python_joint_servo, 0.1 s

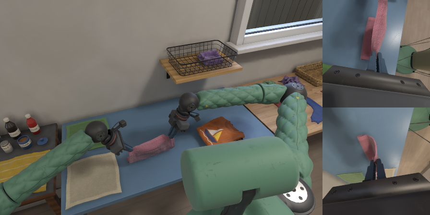R joints 96 54 -90 132 -83 69 -11, 572 -97 941, 5 37 -93, -100 2 -5, 6. L joints 75 59 -68 132 99 -67 -22, 575 115 939, 3 -58 -81, -100 2 -5, 4. Torso joints 534. Base. Camera -73 221 1714, 71 -29 -64, -39 -92 -1
right.servo_j([1.681, 0.937, -1.566, 2.309, -1.446, 1.210, -0.190])
right.gripper.move(0.006)
left.servo_j([1.301, 1.031, -1.193, 2.307, 1.731, -1.167, -0.376])
left.gripper.move(0.004)
torso.move(0.534)
base.move(0.000, 0.000, 0.000)

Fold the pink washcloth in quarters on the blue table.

right.servo_j([1.713, 0.923, -1.557, 2.256, -1.422, 1.220, -0.224])
right.gripper.move(0.007)
left.servo_j([1.331, 1.009, -1.174, 2.253, 1.755, -1.187, -0.408])
left.gripper.move(0.000)
